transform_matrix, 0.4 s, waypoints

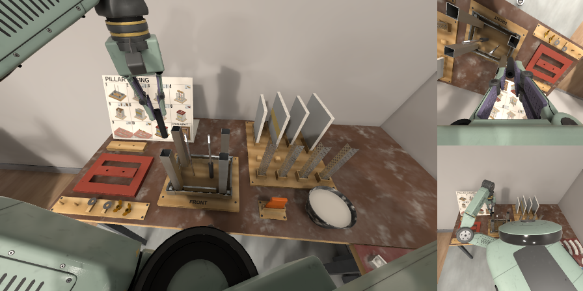R 586 30 319, 0 1 -100, -4 100 1, 15. Base. Head -17 47. Camera 232 -24 528, 65 -20 -73, -30 -95 0
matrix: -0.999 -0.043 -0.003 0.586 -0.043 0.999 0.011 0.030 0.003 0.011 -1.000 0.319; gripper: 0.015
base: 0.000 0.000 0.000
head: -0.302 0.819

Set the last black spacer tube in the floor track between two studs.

matrix: -0.998 0.069 0.001 0.585 0.069 0.998 0.003 -0.027 0.000 0.003 -1.000 0.335; gripper: 0.010
